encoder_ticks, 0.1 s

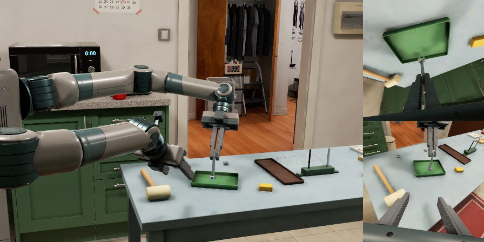R joints 89 1 -94 86 -80 36 -14, 544 329 124, -4 76 -64, 100 5 0, 70. L joints 102 79 -110 72 139 -80 -89, 550 573 105, 18 -67 -72, 96 27 0, 8. Torso joints 607. Camera 1119 -677 571, -47 85 -24, 87 49 1
3058,2057,981,3023,1139,2462,1894,70,3206,2946,800,2862,3626,1136,1033,8,607

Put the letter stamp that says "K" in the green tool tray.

3058,2058,982,3023,1139,2462,1893,70,3203,2947,799,2864,3626,1140,1032,0,607
